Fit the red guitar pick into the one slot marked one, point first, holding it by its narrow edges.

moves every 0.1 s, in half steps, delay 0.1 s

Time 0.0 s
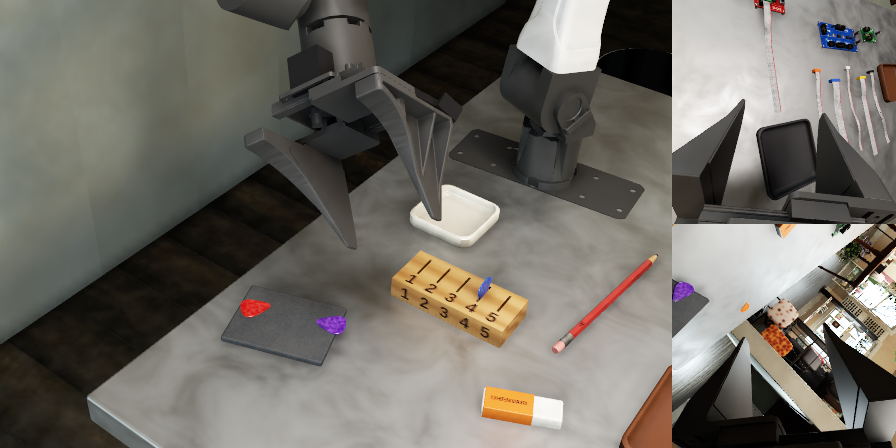C539 R516613388511556418585452478075 L664614307425564482454469583075

hold
R497502501504498502500
R490506502509494504500
R477508507520486509500
R465508508529476518490
R456510508535470523500
R455516507538468522493
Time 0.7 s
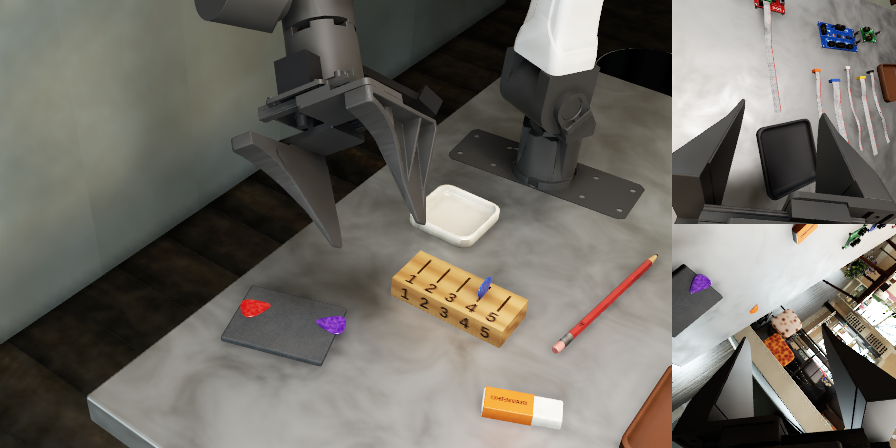C539 R513614389514565426589459481065 L664614307425564482454469583075

R451522510540468523500
R450524512540468523492
R450524512540470523500
R451526510538470522492
R453530511538468522500
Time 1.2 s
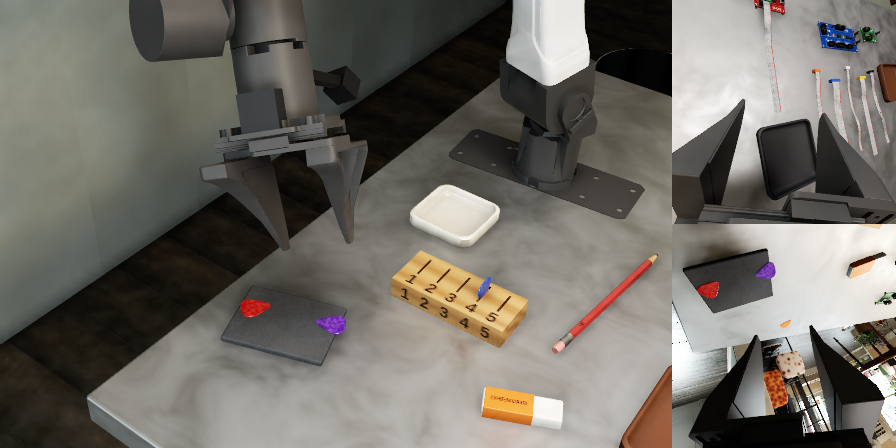C539 R501619392515588454598481496050 L664614307425564482454469583075

R456532510538468522495
R459534507540468523500
R460538505539468525500
R468540507535470523500
R479540508534474518500
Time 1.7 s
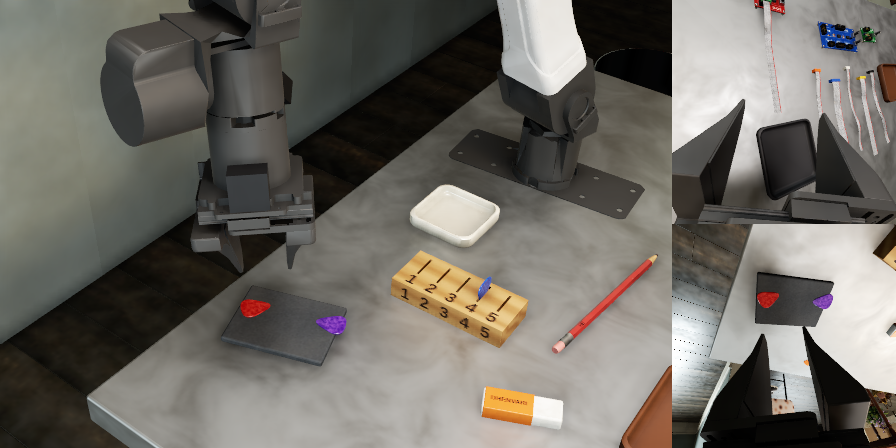C539 R490626395504599487598499519037 L664614307425564482454469583075

R487540505524480514500
R495540502
R497532501506494501500
R500522500
R502516501
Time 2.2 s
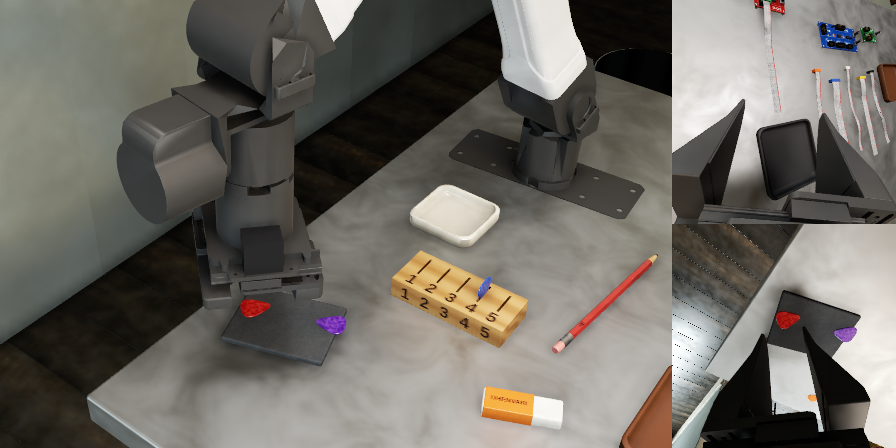C539 R487633396495600502595504531037 L664614307425564482454469583075

hold
hold
R502514501
R504520502505496498500
R505524503507494499500
R505528504510494498500
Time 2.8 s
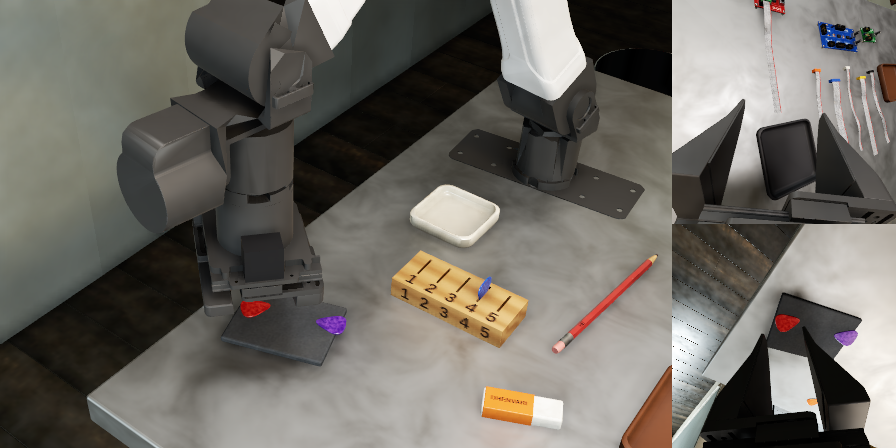C539 R488635396496600503595503532037 L664614307425564482454469583075

R505526504
R505524504507496499500
R504520502
R502518501
R499518502
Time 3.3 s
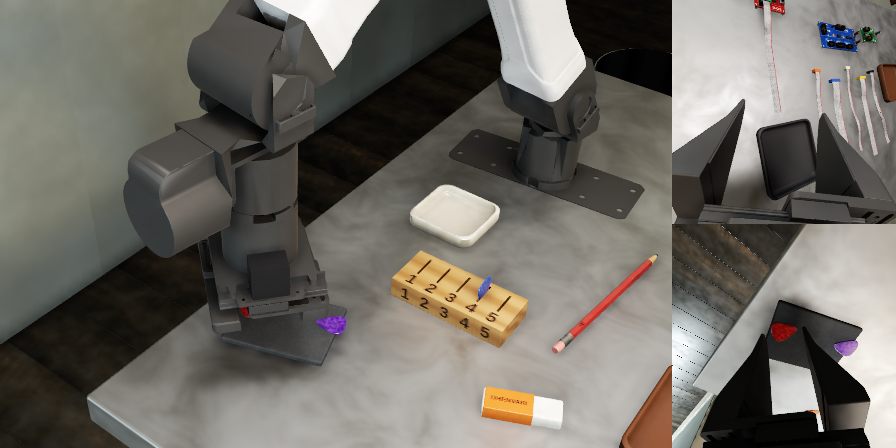C539 R488638396496600506594501533037 L664614307425564482454469583075

R501518503
R504520502
R503522504
R503524504
R503528504
R502528505505498498500
hold
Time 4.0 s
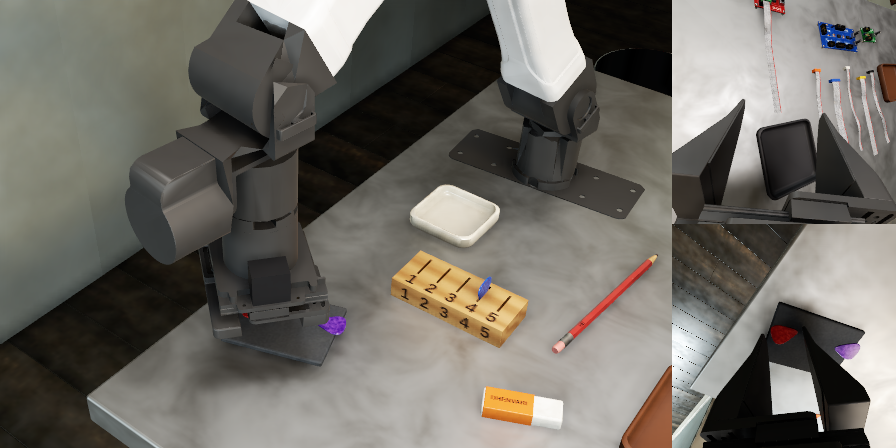C539 R488639396496600506594501533037 L664614307425564482454469583075

R503528504
hold
R503528504505498498497
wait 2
R501528503504498497497
hold
R504530502504498497497
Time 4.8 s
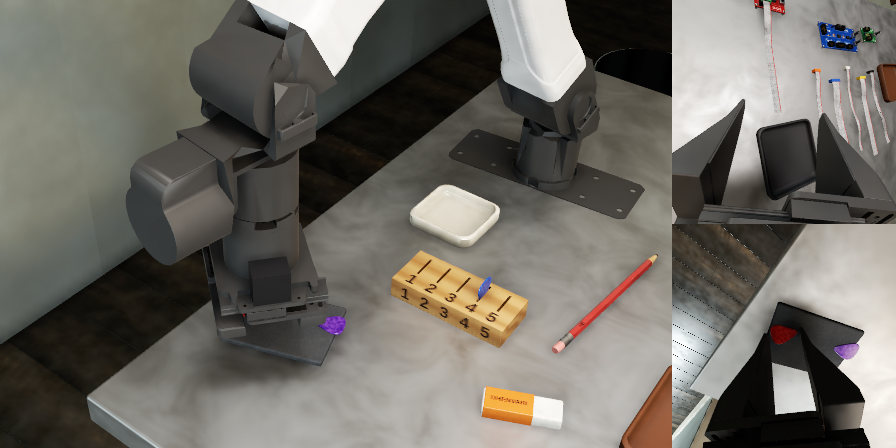C539 R488639397496600506594501533032 L664614307425564482454469583075

hold
R503530504505498498497
hold
R503530504504498497497
hold
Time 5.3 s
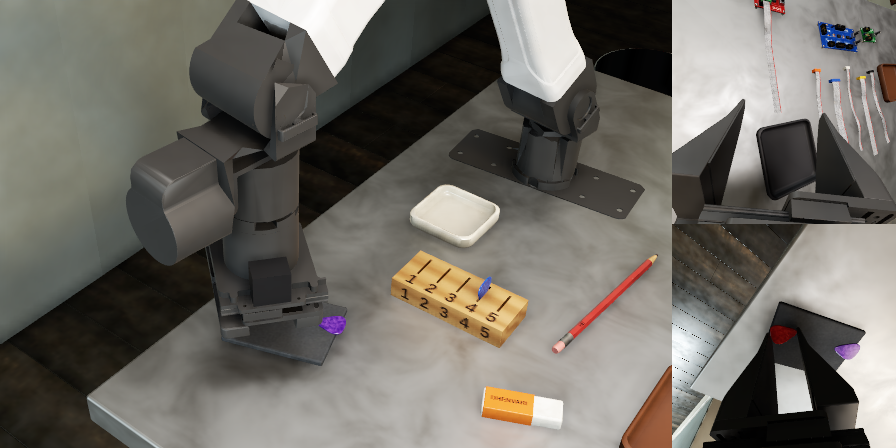C539 R488639396496600507594502534026 L664614307425564482454469583075

hold
R503530504
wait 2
R505494503500500500500
R507462503498504504500
R513444506495520506500
R515438505489536510500
R516442503483546516500
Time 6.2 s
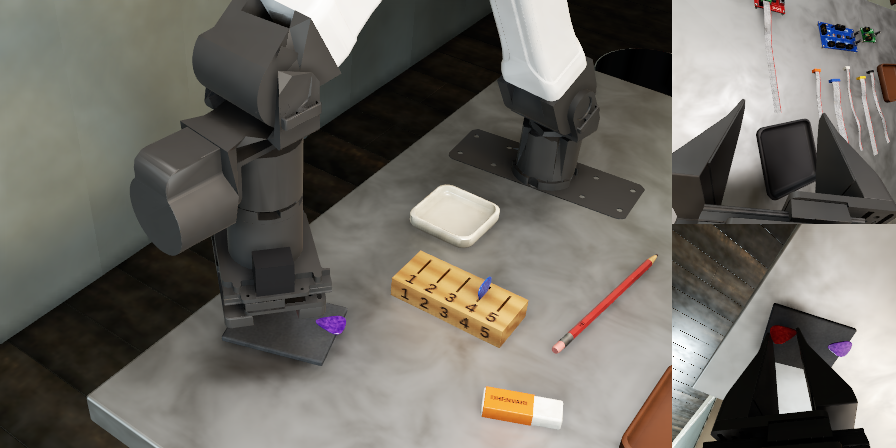C539 R490636398497600508596501529025 L664614307425564482454469583075

R521452503482548520500
R528468511481548517500
R535478514479546517500
R539480516477544516500
R542478515476546513500
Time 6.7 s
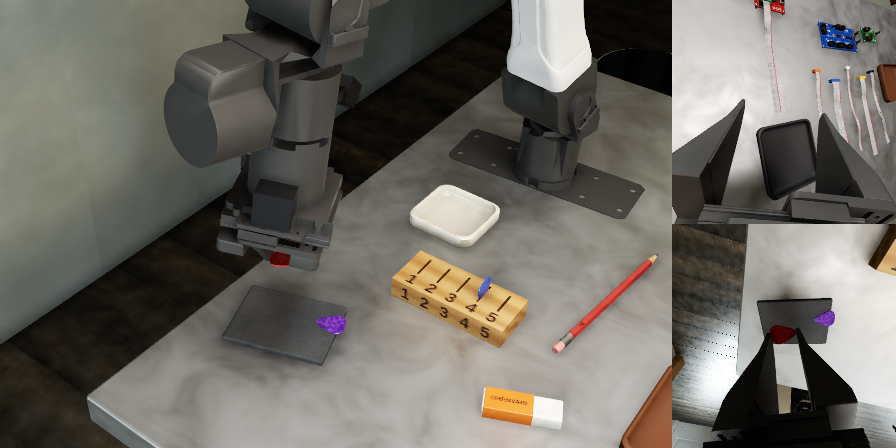C539 R496626400485599496598515488025 L664614307425564482454469583075

R543480516478548509500
R547484518480548504500
R556492522486548496500
R561500525491550487500
R561512526500550480500
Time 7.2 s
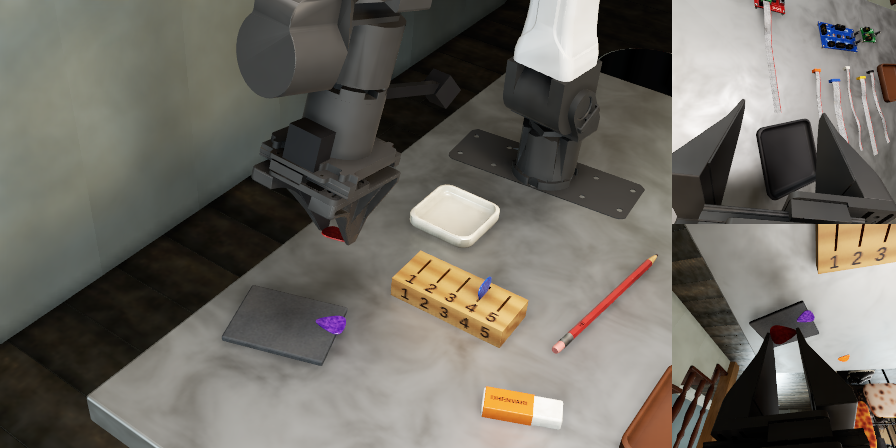C539 R507623404477597489584514448025 L664614307425564482454469583075

R557520529507550475500
R552518527512548475500
R547516522512548475500
R543518522514550476500
R540520519514550480500
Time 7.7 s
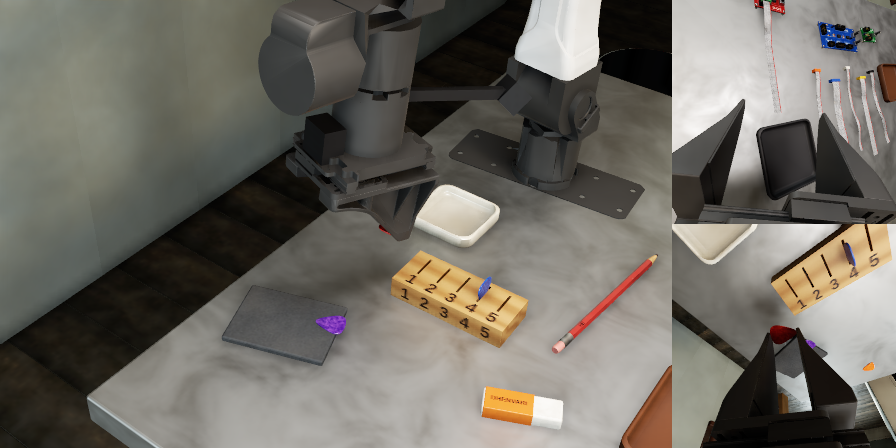C539 R519626409491600499558504418025 L664614307425564482454469583075

R531518510508548488500
R522518504500542496500
R517520506498526499500
R513520506498514499500
R505512503496506500500
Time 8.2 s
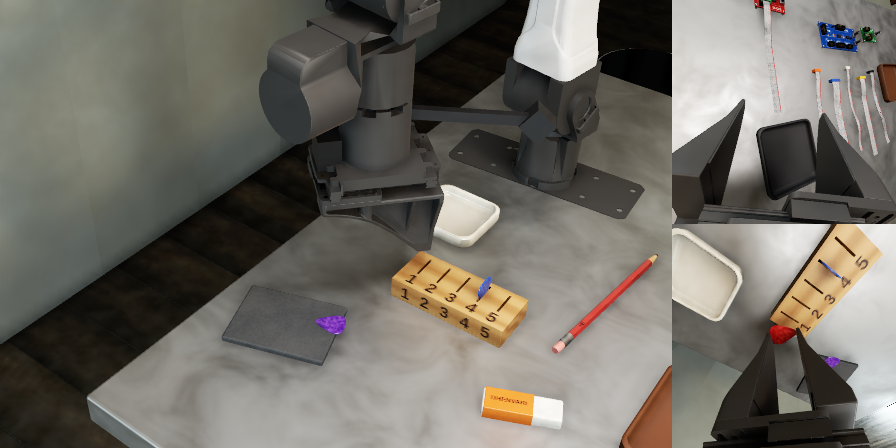C539 R525630411499600505527505404025 L664614307425564482454469583075

hold
hold
R500506500
R499510502496500500500
R501514503496498498500
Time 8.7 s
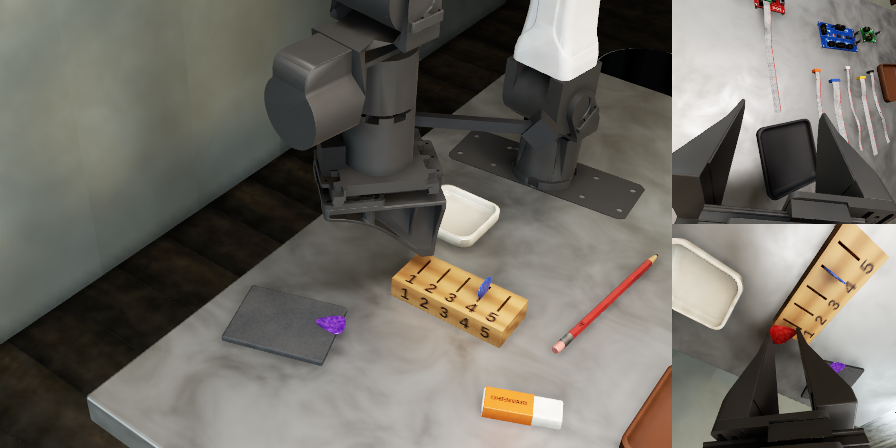C539 R526631412499600505525505403025 L664614307425564482454469583075

R501516503
R503518504
R504520506499500497500
R505516504500500496500
R504512502
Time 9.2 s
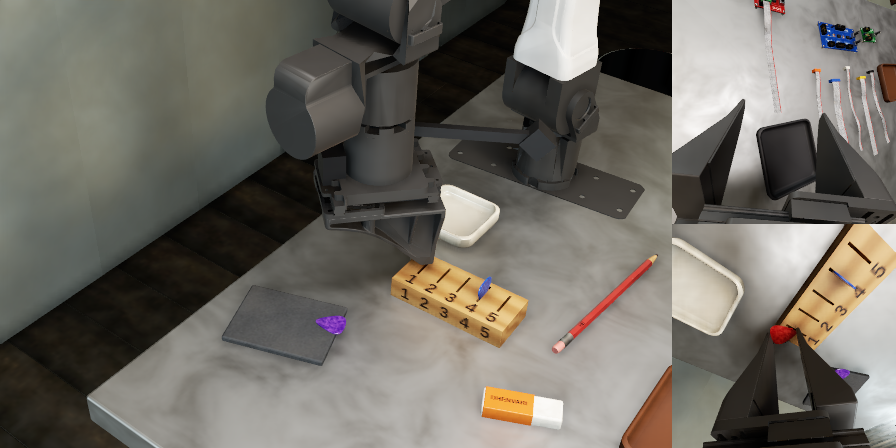C539 R526635413500600504526504404025 L664614307425564482454469583075

hold
hold
R502508501
hold
R502508501499500497510
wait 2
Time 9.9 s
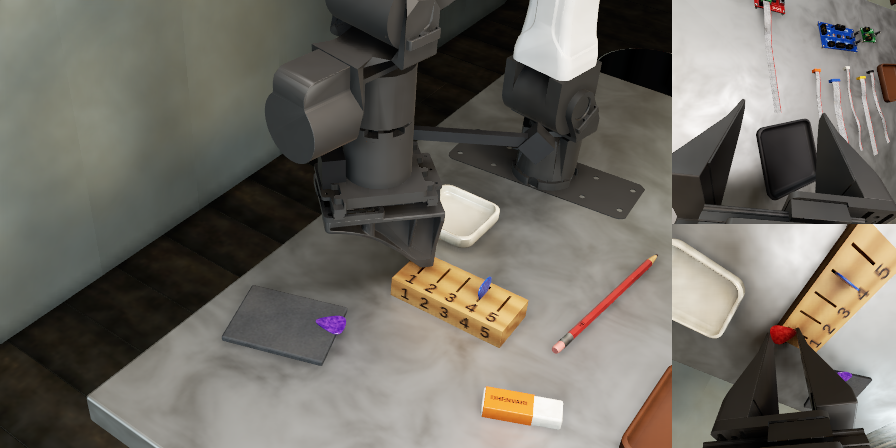C539 R526636413500600504526504403027 L664614307425564482454469583075

hold
R503504499499498497504
R503490499496496500500
R500476500491492505500
R496474498484478510500
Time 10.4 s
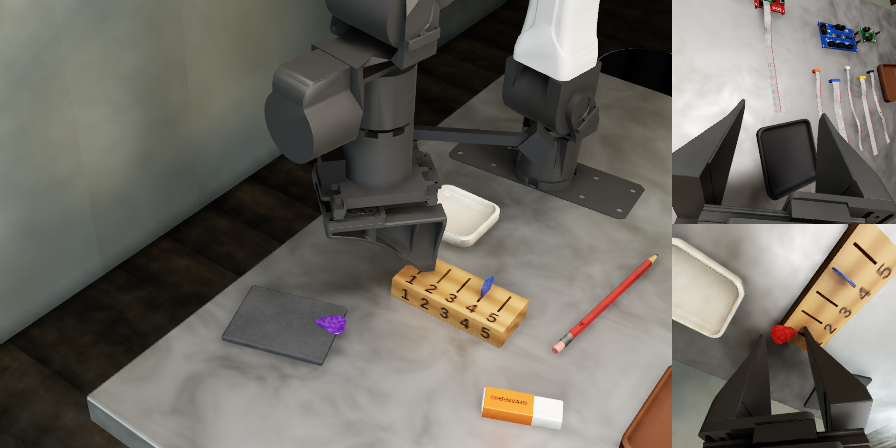C539 R526635413500600504527504404039 L664614307425564482454469583075

R498484499478462514500
R501494503476454513500
R500496504476452513500
R497496501473452514500
R496498503473454516500
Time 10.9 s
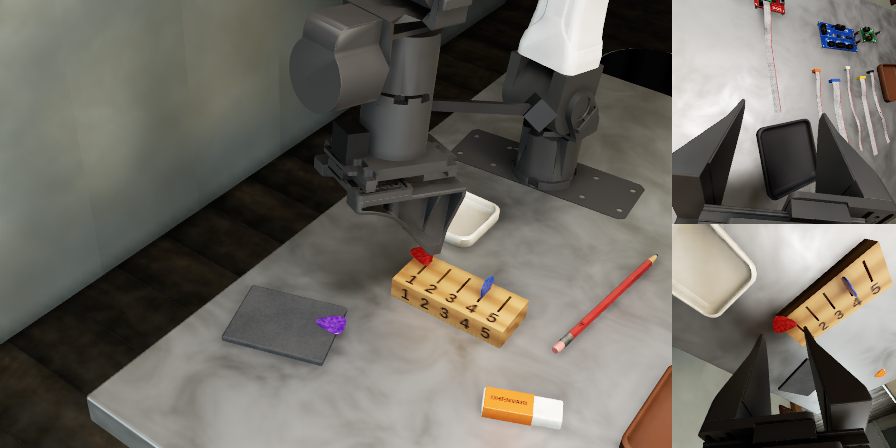C539 R525632413491599487554494416039 L664614307425564482454469583075

R498500504474454517500
R499502502474452517500
R499504502474452517500
R498506504474452517500
R499506502475452515500
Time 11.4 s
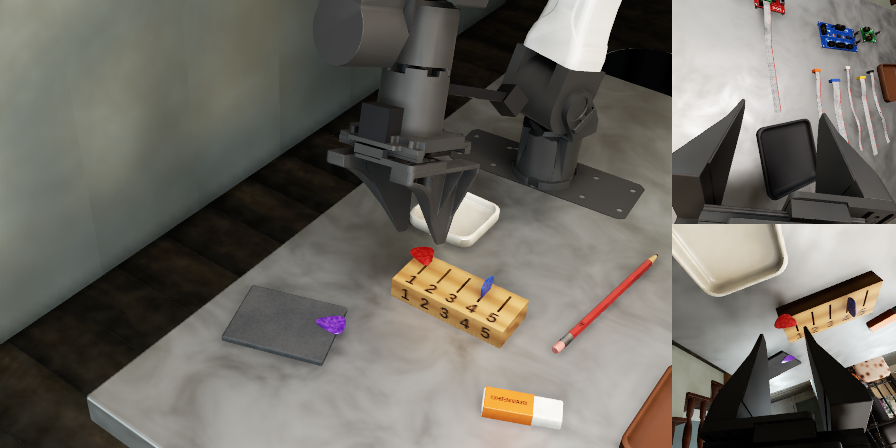C539 R524632414488592463583489446039 L664614307425564482454469583075

R499506502475452515500
R503506504475454515500
R506508505475454515500
R509512504475454510500
R510516507477454507497
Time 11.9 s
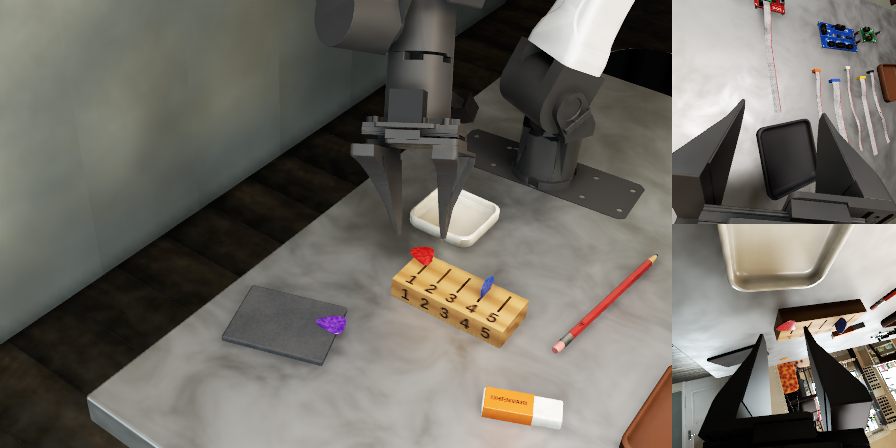C539 R525633415496582443599494485039 L664614307425564482454469583075

R511516505480456506500
R510512502481462507500
R511510501485472504500
R513508501491484500500
hold
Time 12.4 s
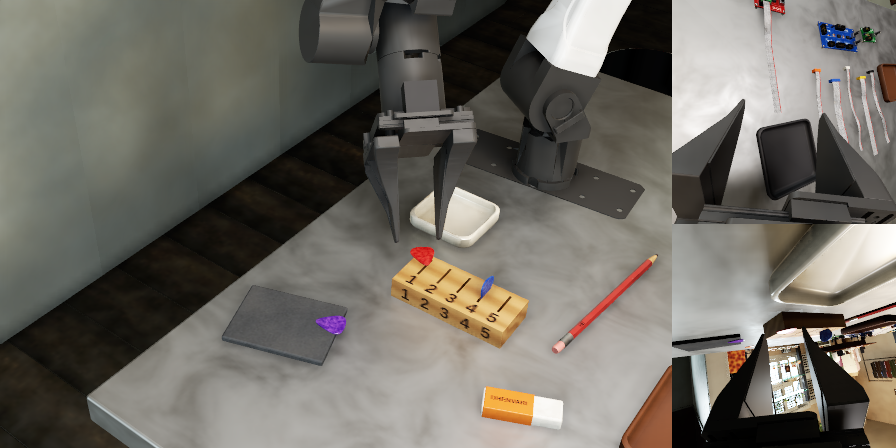C539 R525635416510572431598504518036 L664614307425564482454469583075

hold
hold
R506508501500500496500
R505512498501500498500
R505512494
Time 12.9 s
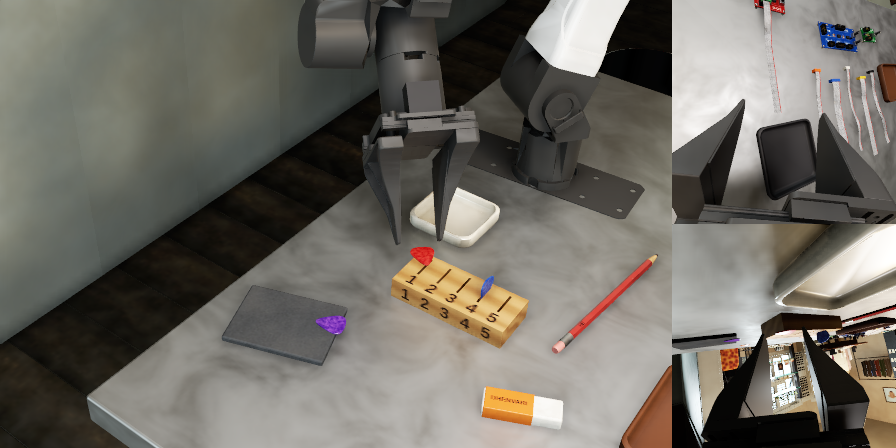C539 R525635415512571430598505521036 L664614307425564482454469583075

R504512491502498501500
R503514488
R504514491502496501497
R504514495
R504510497
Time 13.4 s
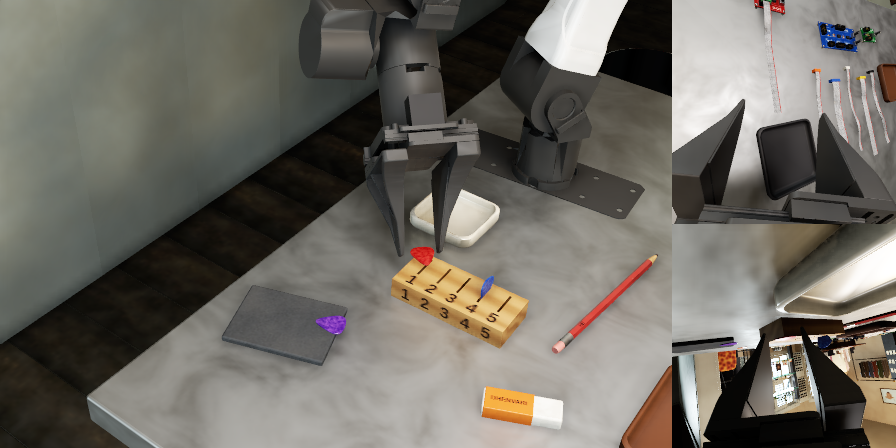C539 R525637413512571430597506523033 L664614307425564482454469583075

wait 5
R501508503502500501497
hold
hold
hold
R502506501503500499497
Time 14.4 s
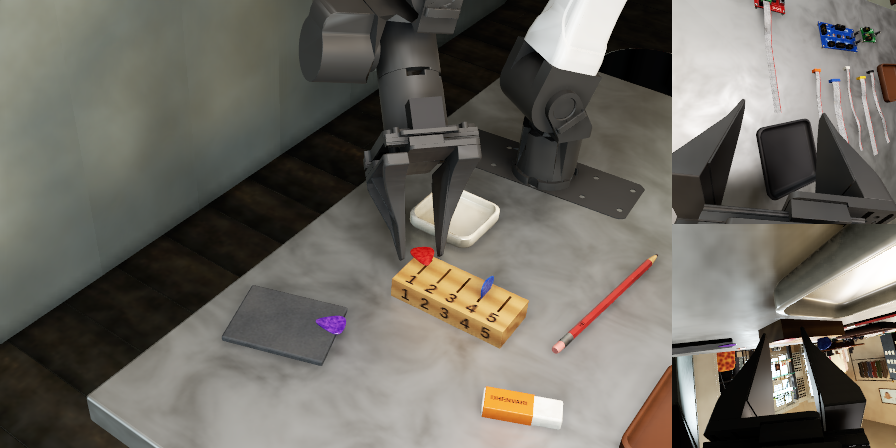C539 R525638412512571430597506524032 L664614307425564482454469583075

R501506503503500499497
R501506503
R501506503502500501497
hold
R501506503502500501497
